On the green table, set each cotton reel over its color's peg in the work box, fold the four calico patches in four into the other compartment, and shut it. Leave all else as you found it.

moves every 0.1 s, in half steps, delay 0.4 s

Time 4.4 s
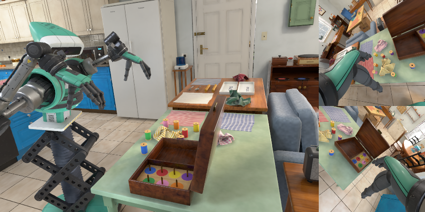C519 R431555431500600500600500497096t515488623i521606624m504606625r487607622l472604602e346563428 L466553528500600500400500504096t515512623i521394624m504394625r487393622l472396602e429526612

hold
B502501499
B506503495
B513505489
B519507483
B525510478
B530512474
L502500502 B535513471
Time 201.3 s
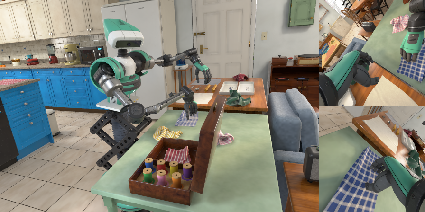C519 R536636590500600501529499596048t515515624i521579626m504578625r488579622l472581609e459601528 L565588625499600500437499578050t515486624i521421625m504421625r487420621l473419609e510559716

R500506500
R500506500
R500508500
hold
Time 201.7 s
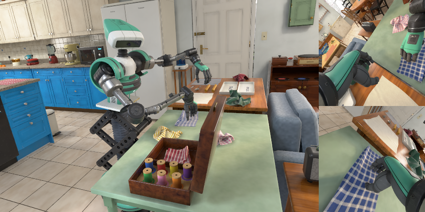C519 R536637590500600501529499596048t515515624i521579626m504578625r488579622l472581609e459601528 L565588625499600500437499578050t515486624i521421625m504421625r487420621l473419609e510559716

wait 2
R500506498
hold
Rm501500501
hold
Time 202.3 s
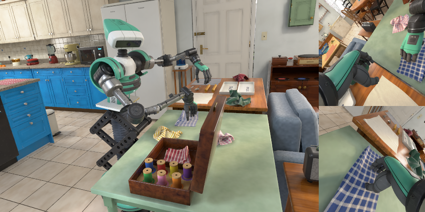C519 R536637590500600501529499596048t515515624i521578625m504578625r488579622l472581609e459602528 L565588625499600500437499578050t515486624i521421625m504421625r487420621l473419609e510559716

hold
Rt500503500i500497500m500497500r500497500l500498500
Rt500505500i500495500m500495500r500494500l500496500
R500506498500500500500i500495500m500495500l500495500
Rt500505500i500495500m500495500r500494500l500495500
R500508500t500505500i500495500m500495500r500494500l500495500
Ri500495500m500495500r500494500l500495500
R500506500t500505500i500495500m500495500r500494500l500495500
Rt500506500i500495500m500495500r500494500l500495500
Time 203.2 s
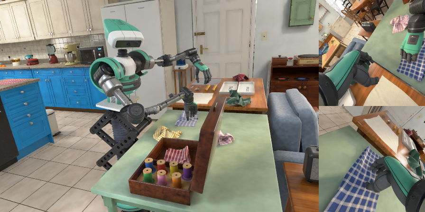C519 R536637590500600501529499596042t515517624i521574625m504574625r488574622l472577609e459602528 L565588625499600500437499578050t515486624i521421625m504421625r487420621l473419609e510559716

Rt500506500i500494500m500495500r500494500l501495500
Rt500506500i500494500m500495500r500494499l501494500
Rt500507500i500494500m500495500r500494499l500494500
Rt500507500i500494500m500495500r500494500l500495500
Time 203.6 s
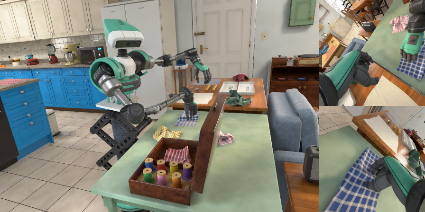C519 R536637590500600501529499596033t515520625i521569626m504568625r488566622l472570609e459602528 L565588625499600500437499578050t515486624i521421625m504421625r487420621l473419609e510559716

Rt500507500i500494500m500495500l500495500
Rt500508500i500494500m500495500r500495500l500494500
Rt501508500i500493500m500495500r500495500l500494500
Rt501509499i500493499m500495500r500495500l500494500
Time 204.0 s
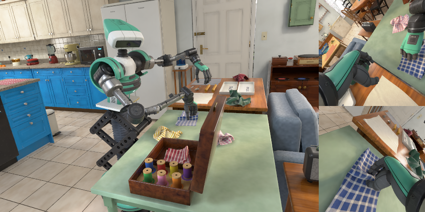C519 R536637590500600501529499596022t515525625i521562626m504561625r488559621l473563609e459602528 L565588625499600500437499578050t515486624i521421625m504421625r487420621l473419609e510559716

Rt501509499i500492498m500495499r500495500l500494500
R498506498t500508499m500494499l500495500
Rt500503499
Rt501504499i499497499m500497500
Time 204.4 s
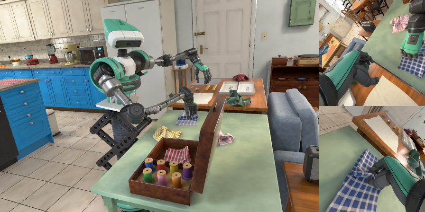C519 R536637590500600501529499596008t514532625i521555626m504555626r488552622l472556609e459601528 L565588625499600500437499578050t515486624i521421625m504421625r487420621l473419609e510559716

Rt501510498i499497499m500499499
Rt502515496i499495498m500498498
Rt502516495i499493498m500497498
R500508500t502515495
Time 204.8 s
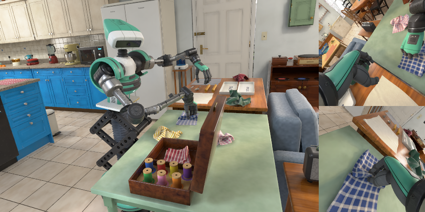C519 R536637590500600501529499596000t514535625i522550626m504551626r488547622l472549610e459602528 L565588625499600500437499578050t515486624i521421625m504421625r487420621l473419609e510559716

hold
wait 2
R500496500
R500486500
R500470500
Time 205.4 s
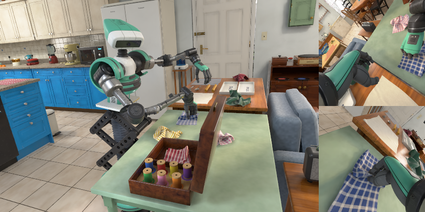C519 R536637590500600501529499596000t514537625i521551626m504552626r488547622l472549610e459602528 L565588625499600500437499578050t515486624i521421625m504421625r487420621l473419609e510559716

R500458498
R500452500
R500454500
R500454500
R500454500
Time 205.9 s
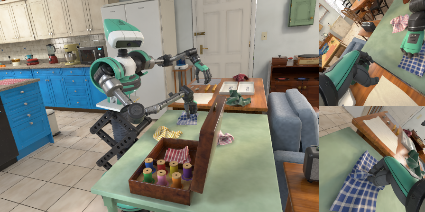C519 R536634590500600501529499596000t515538625i521551626m504551625r488547622l472549610e459601528 L565588625499600500437499578050t515486624i521421625m504421625r487420621l473419609e510559716

R498454500
R498454500
R498454500
R500454500
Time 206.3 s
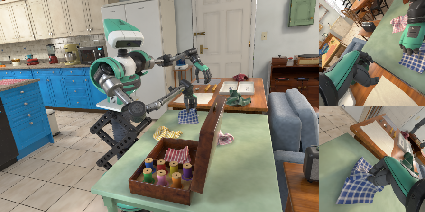C519 R536625590500600501529499596000t515538625i521551626m504551625r488547622l472549610e462598527 L565588625499600500437499578050t515486624i521421625m504421625r487420621l473419609e510559716

R500454500
R500454500
R500458500
R500464500
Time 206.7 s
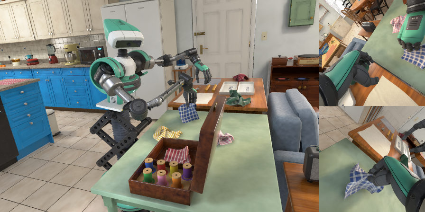C519 R536615590500600501529499596000t515538625i521551626m504551625r488547622l472549610e464595526 L565588625499600500437499578050t515486624i521421625m504421625r487420621l473419609e510559716

R500472500
R500478500
R500488500
R498496500
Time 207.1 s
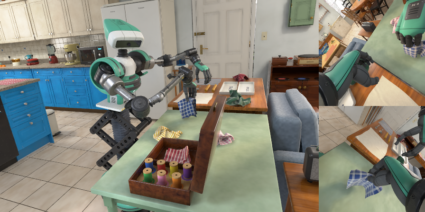C519 R536605590500600501529499596000t515538625i521551626m504551625r488547622l472549610e467591526 L565588625499600500437499578050t515486624i521421625m504421625r487420621l473419609e510559716

hold
hold
R500500500
hold
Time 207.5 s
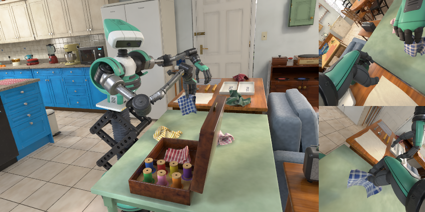C519 R536601590500600501529499596000t515538625i521551626m504551625r488547622l472549610e469589526 L565588625499600500437499578050t515486624i521421625m504421625r487420621l473419609e510559716

hold
hold
hold
hold
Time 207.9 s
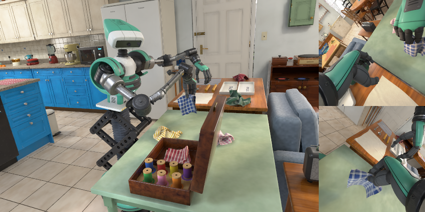C519 R536601590500600501529499596000t515538625i521551626m504551625r488547622l472549610e469590526 L565588625499600500437499578050t515486624i521421625m504421625r487420621l473419609e510559716

R498498498
R487496486500506500500
R474492473500512500500
R458490458500518500500
R446486448500522500500
R441486443498524500500
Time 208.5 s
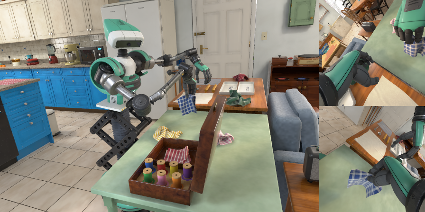C519 R535601590500600501529499596000t515538625i521551626m504551625r488547622l472549610e469590526 L565588625499600500437499578050t515486624i521421625m504421625r487420621l473419609e510559716

R443484443498524500500
R443484443500524502500
R443486443500524502500
R446488438498526500500
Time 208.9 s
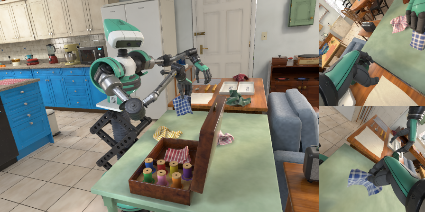C519 R526598580501600501542499591000t515538625i521551626m504551625r488547622l472549610e460592519 L565588625499600500437499578050t515486624i521421625m504421625r487420621l473419609e510559716

R448490435498528500500
R449494435500530502500
R453498434500530502500
R459500431500532502500
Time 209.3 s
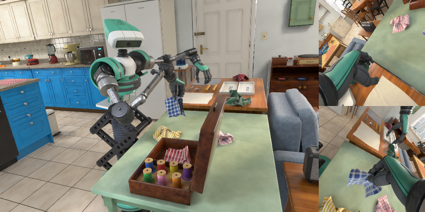C519 R514595568501600501558499582000t515539625i521551626m504551625r488547622l472549610e446592509 L565588625499600500437499578050t515486624i521421625m504421625r487420621l473419609e510559716

R461502431498532502500
R461502431500534500500
R461502431500534500500
R461502433498532500500
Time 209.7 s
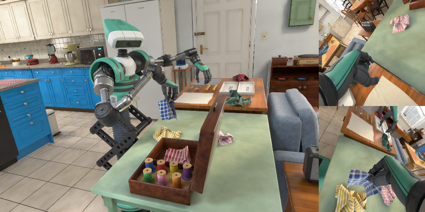C519 R504594554500600500574499567000t515539625i521551626m504551625r488547622l472549610e428590501 L565588625499600500437499578050t515486624i521421625m504421625r487420621l473419609e510559716

R461502433498532500500e428500515
R461504433500534502500 Le498494502
R461504433500534502500
R461502431500534500500
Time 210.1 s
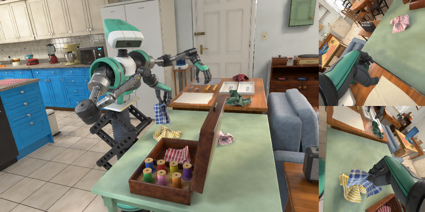C519 R496595540500600500588499547000t515539625i521551626m504551625r488547622l472549610e408583496 L565588625499600500437499578050t515486624i521421625m504421625r487420621l473419609e510559716

R459504431500534500500
R459506431498534502500
R461506431498534502500
R462508428500532502500
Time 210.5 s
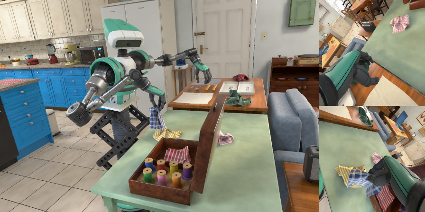C519 R488595526501600500597499525000t515539625i521551626m504551625r488547622l472549610e395586502 L565588625499600500437499578050t515486624i521421625m504421625r487420621l473419609e510558716

R462512428500532502500
R464518428500530502500
R466522427498528500500
R471528429498528500500
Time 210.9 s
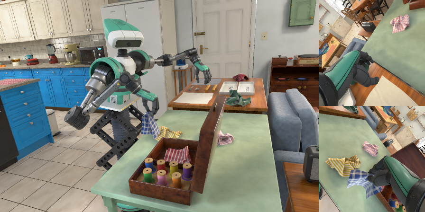C519 R480596511501600500600499501000t515539625i521551626m504551625r488547622l472549610e387594511 L565588625499600500437499578050t515486624i521421625m504421625r487420621l473419609e510558716

R477532429500526502500
R498534431501522504500
R519534435501518506500 L500500500
R544530446501512506500
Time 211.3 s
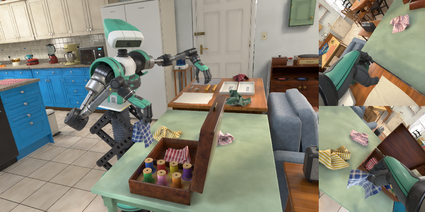C519 R473600495500600500598500480000t515539625i521551626m504551625r488547622l472549610e383599517 L565588625499600500437499578050t515486624i521421625m504421625r487420621l473419609e510558716

R563526458501506506500
R567522469501502506500
R562518477501500506500
R549512481
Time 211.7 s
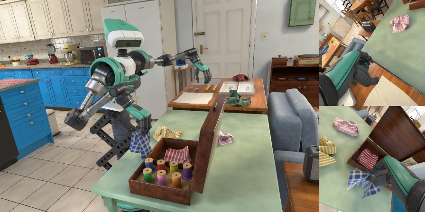C519 R474607481498600502594503465000t515539625i521551626m504551625r488547622l472549610e383599517 L565588625499600500437499578050t515486624i521421625m504421625r487420621l473419609e510558716

R538508486498500502500
R529508492500500502500
R527508492
R530510489500498502500
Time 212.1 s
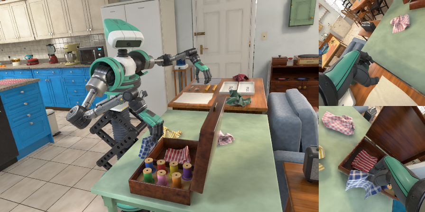C519 R487612475492600503593508464000t514539625i521551626m504551625r488547622l472549610e392592507 L565588625499600500437499578050t515486624i521421625m504421625r487420621l473419609e510558716

R538510486501498504500
R541512483501500504500
R541512483501500504500
R540514485503500503500
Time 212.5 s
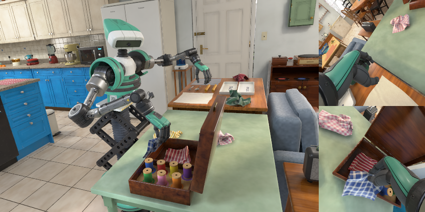C519 R493614473491600504593510464000t514539625i521551626m504551625r488547622l472549610e397588502 L565588625499600500437499578050t515486624i521421625m504421625r487420621l473419609e510558716

R540516485503500503500
R538520486501500504500
R538522486501500504500
R536526488501500504500
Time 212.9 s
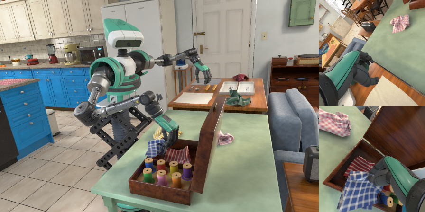C519 R501617469487599505592514464000t514539625i521551626m504551625r488547622l472549610e405586499 L565588625499600500437499578050t515486624i521421625m504421625r487420621l473419609e510558716

R534528489501500504500
R529528490
R525524491500500502500
R519518492500500502500
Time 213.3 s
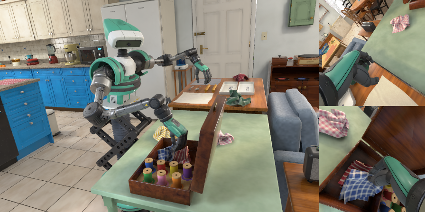C519 R509621466484598507592518464000t514539625i521551626m504551625r488547622l472549610e416587498 L565588625499600500437499578050t515486624i521421625m504421625r487420621l473419609e510558716

R515512495500500502500
R508506498
R502502500
hold
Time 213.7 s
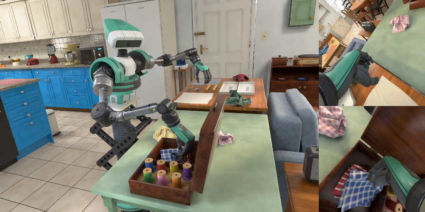C519 R515627464481598507591520465000t514539625i521551626m504551625r488547622l472549610e425589500 L565588625499600500437499578050t515486624i521421625m504421625r487420621l473419609e510558716

hold
hold
Rt502511496i499494498m500499499r500501500l500501500
Rt501503498i500502499m500505500r499508500l499506500
Rt501493500i500510500m500511500r499517502l499513501
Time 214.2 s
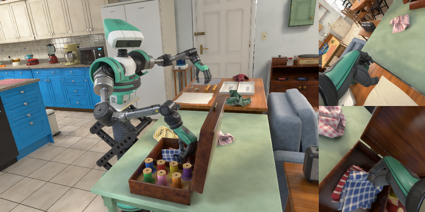C519 R516629464481598507591521465000t514539625i521551626m504551625r488547622l472549610e428589500 L565588625499600500437499578050t515486624i521421625m504421625r487420621l473419609e510558716

Rt501490500i500508499m500512500r500512500l500514500
Rt500490500i500512498r501508499
Rt500495500i500507499r501504499l501506499
Ri500504500r500503500
hold
